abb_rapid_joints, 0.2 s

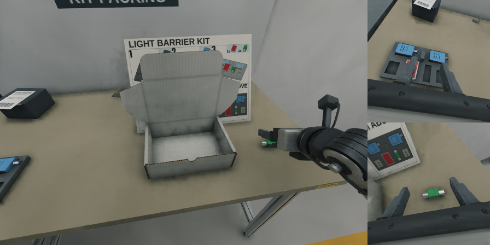R joints 22 45 -28 132 -157 77 40, 480 -200 70, 79 12 -61, 15 -99 0, 82. L joints -34 15 95 130 -99 84 -25, 166 554 119, 80 27 -53, 31 -95 0, 47. Torso joints 365. Base. Head 10 42. Camera 122 15 395, 73 13 -67, 17 -98 0
T_ROB_R: MoveAbsJ [22.0,44.6,-27.6,131.9,-157.4,77.5,40.0], vmax, fine, tool0;
T_ROB_R: g_MoveTo 82.0;
T_ROB_L: MoveAbsJ [-34.3,14.5,94.7,130.1,-99.2,84.0,-25.2], vmax, fine, tool0;
T_ROB_L: g_MoveTo 46.9;
Set_torso [364.8];
Set_base [0.0,0.0,0.0];
Set_head [10.0,42.0];

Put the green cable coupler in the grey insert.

T_ROB_R: MoveAbsJ [21.9,44.6,-27.6,131.8,-157.4,77.3,39.9], vmax, fine, tool0;
